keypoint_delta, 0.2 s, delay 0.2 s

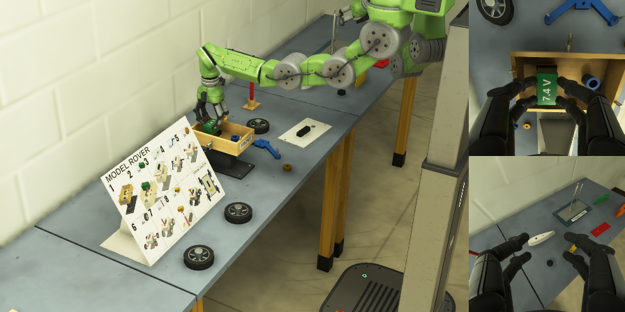R 460 935 2553, -30 64 71, 92 0 39, 54, tips 18 -35 146, 18 35 147, -18 35 147, -18 -36 147. L -83 1123 2036, 1 100 3, 86 1 -51, 29, tips 18 22 146, 18 -23 146, -18 -23 146, -18 23 146. Base. Camera 1293, 0 53 85, 100 0 0

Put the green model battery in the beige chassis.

R500500500504500502496500498t500500500i500500500m500500500r500500500 L500510501486500507512501491t500485495i500521492m500521492r500479493 B500500500
